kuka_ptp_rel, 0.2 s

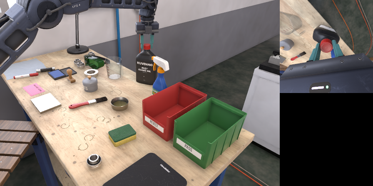R joints -44 49 7 49 -5 81 125, 786 602 218, 0 1 -100, 97 23 1, 38. Camera 826 -480 595, -6 85 -53, 100 7 0

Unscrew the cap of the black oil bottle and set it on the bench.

GRIP(0.0)
